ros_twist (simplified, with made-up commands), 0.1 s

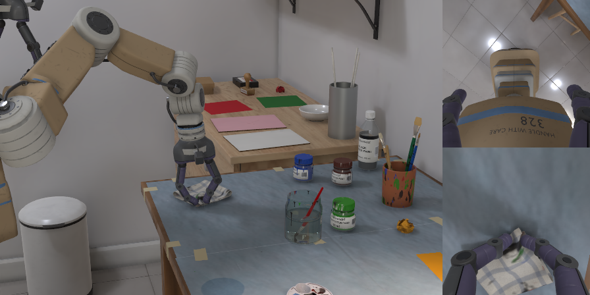R 495 -339 777, 6 -8 -100, -63 77 -10, 10, tips 0 -13 146, 0 13 146. L 283 -24 1089, 0 0 -100, 0 -100 0, 126, tips 0 75 146, 0 -74 147. Camera -699 -1100 1359, 82 48 -31, 50 -86 -1

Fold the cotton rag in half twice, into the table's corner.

right_twist: {linear: {x: 0.000, y: 0.000, z: 0.000}, angular: {x: -0.05, y: -0.05, z: 0.00}}
right_gripper: {position: 0.000}
right_thumb: {thumb_x: 0.000, thumb_y: 0.044, thumb_z: -0.020}
right_index: {index_x: 0.000, index_y: -0.063, index_z: -0.028}
left_twist: {linear: {x: 0.000, y: 0.000, z: 0.000}, angular: {x: 0.00, y: 0.00, z: 0.00}}
left_gripper: {position: 0.126}
left_thumb: {thumb_x: 0.000, thumb_y: 0.000, thumb_z: 0.000}
left_index: {index_x: 0.000, index_y: 0.000, index_z: 0.000}
